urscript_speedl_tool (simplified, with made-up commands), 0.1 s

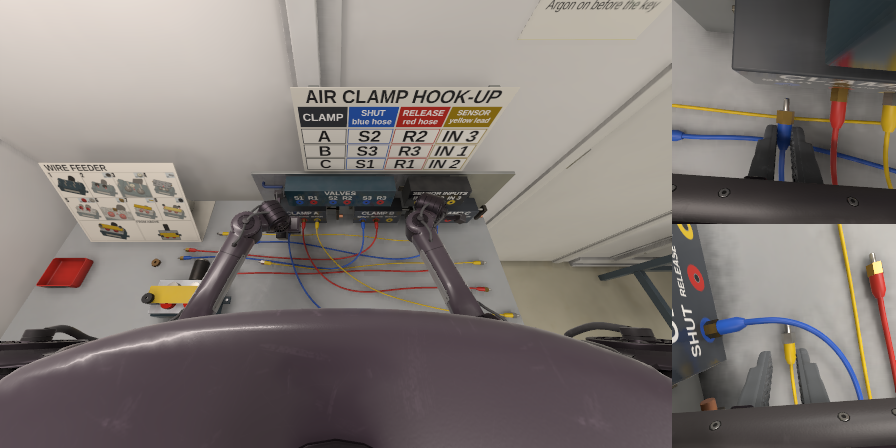R 325 719 363, 30 95 5, -12 9 -99, 22. L -169 714 378, 0 96 28, 100 0 -1, 13. Base. Head 0 60. Camera 778, 0 87 50, 100 0 0

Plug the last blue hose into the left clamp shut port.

right: speedl(in_tool([-0.005, 0.001, 0.014, 0.00, 0.01, 0.04]), a=5)
right: rq_move(203)
left: speedl(in_tool([0.000, 0.000, 0.000, 0.00, 0.00, 0.00]), a=5)
left: rq_move(254)
set_base([0.000, 0.000, 0.00])
set_head([0.00, 0.00])
